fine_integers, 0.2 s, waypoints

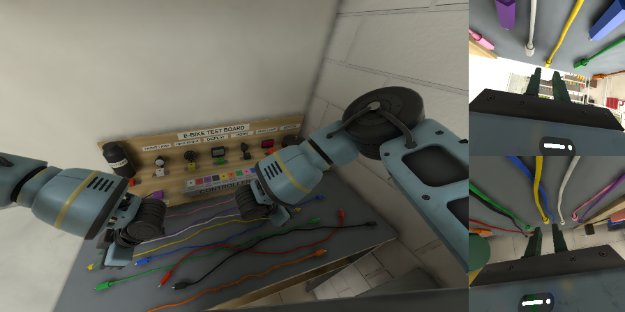R 418 -219 39, 23 -75 -62, 96 29 1, 21. L 306 342 42, -15 76 -63, -98 -21 -1, 23. Base. Head -4 40. Camera 135 -6 523, 76 -5 -64, -7 -100 0
41791,-21908,3864,13871,18645,-6699,2131,30603,34203,4177,-18853,15211,8905,2313,0,0,0,-693,6970

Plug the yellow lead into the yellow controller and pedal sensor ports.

41981,-23133,3505,13929,18697,-6627,1912,30416,35427,3695,-18829,15309,8904,2313,-9,1,0,-710,6948
